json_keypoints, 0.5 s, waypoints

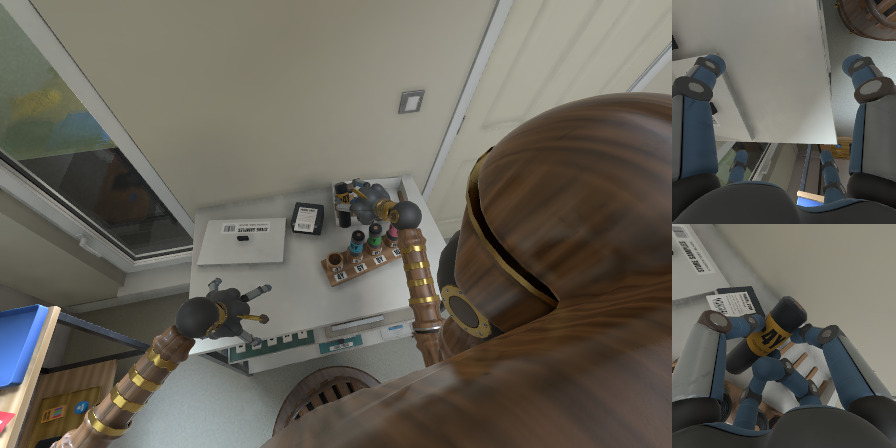R 566 -449 249, 82 -3 -56, -15 -98 -16, 4, tips 0 -49 181, 23 2 179, 0 -26 114, -23 2 179. L 476 49 152, 30 -15 -94, -95 -7 -30, 195, tips 0 110 179, 110 0 179, 0 -110 179, -110 0 179. Base. Camera 92 -42 1001, 46 -33 -83, -58 -81 0
{"right": {"points": [466.6, -444.6, 316.6, 567.4, -437.0, 250.8, 563.8, -460.3, 247.0], "thumb": [0.0, -49.3, 180.5], "index": [22.9, 2.4, 179.3], "middle": [0.1, -25.8, 113.6], "ring": [-23.2, 2.4, 179.0]}, "left": {"points": [439.6, 67.0, 265.1, 373.2, 42.0, 120.3, 578.5, 56.5, 183.9], "thumb": [0.0, 109.7, 178.8], "index": [109.8, 0.0, 178.8], "middle": [0.0, -109.8, 178.8], "ring": [-109.8, 0.0, 178.8]}, "base": [0.0, 0.0, 0.000]}

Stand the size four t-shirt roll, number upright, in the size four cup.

{"right": {"points": [394.9, -347.3, 280.2, 510.7, -345.0, 247.2, 509.1, -365.0, 246.3], "thumb": [0.0, -44.6, 179.4], "index": [22.1, -0.1, 178.7], "middle": [0.1, -25.7, 113.7], "ring": [-22.5, 0.2, 178.7]}, "left": {"points": [439.3, 67.5, 265.2, 373.1, 42.3, 120.4, 578.3, 56.9, 184.2]}, "base": [-0.1, 0.0, 0.000]}
